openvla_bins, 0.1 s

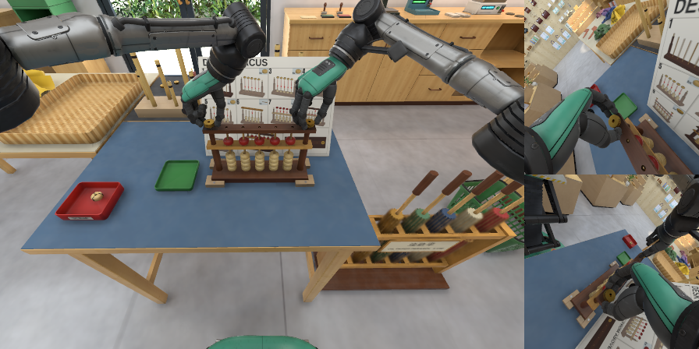R 120 -133 505, -1 67 74, -93 27 -25, 25, tips 15 27 125, 24 67 126, 7 66 126, -10 40 66, -21 39 60. L -132 -133 505, -1 67 74, 98 14 -11, 26, tips 15 -26 124, 24 -66 125, 7 -67 125, -10 -40 66, -21 -39 60. Base. Camera 475, 0 -68 -74

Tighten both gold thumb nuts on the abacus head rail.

128 128 128 128 129 129 14 128 129 128 128 127 128 128 130 128 128 128 128 128 128 128 128 128 128 128 129 128 50 128 128 128 128 129 128 128 129 128 128 128 128 128 128 128 128 128 128
